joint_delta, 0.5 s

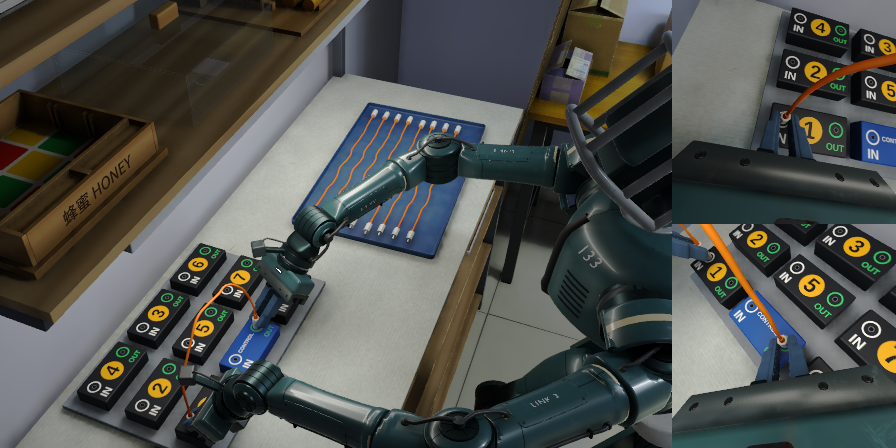R joints 86 12 -92 59 -96 46 4, 667 29 882, 46 44 -77, 71 -71 1, 13. L joints 91 35 -103 59 -90 40 12, 723 261 883, 62 -17 -77, -26 -97 1, 13. Torso joints 318. Base. Camera 398 892 1882, 11 -75 -65, -99 -14 0

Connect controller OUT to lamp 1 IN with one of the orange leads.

R510523482580458495580487 L516554481594455492562487 B501500500
